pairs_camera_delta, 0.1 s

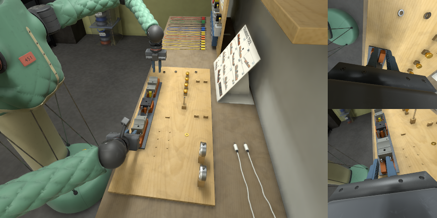R -131 96 819, 13 -19 97, 99 7 -12, 21. L -41 -228 1197, 2 79 62, 99 7 -12, 23. Base. Camera 720, -3 -74 -67

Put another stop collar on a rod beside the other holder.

R: position x=+8 y=-9 z=-10 rotation rx=-15.9 ry=-1.1 rz=+1.8 | L: position x=+24 y=-28 z=+52 rotation rx=-8.9 ry=-0.8 rz=+1.2 | base forward=+0 left=+0 turn_left=-0.1
